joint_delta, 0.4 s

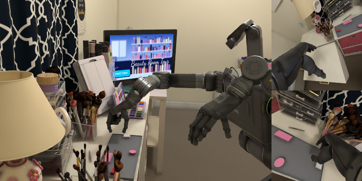R joints 96 37 -79 96 52 -80 83, 637 -142 65, 5 20 -98, 94 -35 -2, 27, tips 15 17 124, 15 77 126, 6 43 74, -10 40 66, -22 39 60. L joints 115 74 -65 124 85 -94 48, 444 307 228, 0 0 -100, -100 0 0, 96, tips 15 12 123, 21 -106 124, 4 -106 125, -13 -107 122, -28 -104 102. Torso joints 144. Camera 837 956 568, -24 -93 -28, -97 24 3

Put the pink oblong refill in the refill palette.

R515320480318473512509501t500500500i500500499m500500500r500500500l500500500 L497502498501498504500500 T502
